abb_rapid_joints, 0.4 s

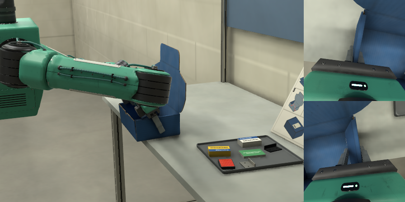R joints 81 33 -99 117 51 -80 91, 552 -86 37, 43 0 -90, -2 -100 -1, 38. L joints 54 39 -69 119 42 -91 69, 553 145 22, 41 0 -91, -1 -100 0, 9. Torso joints 633. Base. Camera 35 -1687 602, 28 92 -27, 95 -30 -3
T_ROB_R: MoveAbsJ [81.1,32.8,-98.6,116.9,51.3,-80.3,91.1], vmax, fine, tool0;
T_ROB_R: g_MoveTo 37.7;
T_ROB_L: MoveAbsJ [54.3,39.2,-69.2,118.6,41.7,-91.4,69.2], vmax, fine, tool0;
T_ROB_L: g_MoveTo 9.1;
Set_torso [632.9];
Set_base [0.0,0.0,0.0];

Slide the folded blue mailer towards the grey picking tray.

T_ROB_R: MoveAbsJ [81.0,33.7,-98.7,117.2,51.3,-80.1,90.6], vmax, fine, tool0;
T_ROB_R: g_MoveTo 19.4;
T_ROB_L: MoveAbsJ [54.1,39.3,-69.6,118.7,40.6,-91.0,69.2], vmax, fine, tool0;
T_ROB_L: g_MoveTo 0.1;
